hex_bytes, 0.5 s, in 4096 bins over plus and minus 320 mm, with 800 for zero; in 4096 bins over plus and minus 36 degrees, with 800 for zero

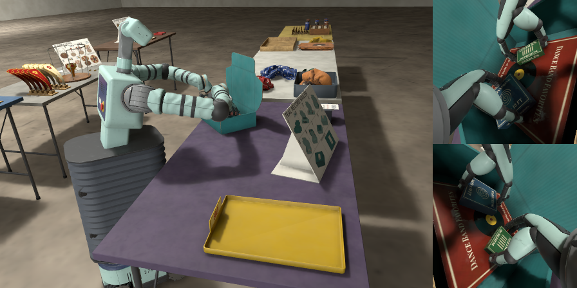R 38 664 1693, 0 100 0, 60 0 80, 54, tips 12 6 104, 18 73 105, 3 73 105. L -9 664 1795, 1 100 1, -100 0 6, 69, tips 13 1 105, 17 -81 105, 4 -81 105. Base. Camera 698, -3 43 90, 100 6 0

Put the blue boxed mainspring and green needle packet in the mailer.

8008008008008008003517F974E8148038758077FF85780780080080080080080007F7F98C480480476B7FB7FF7A1803800800800
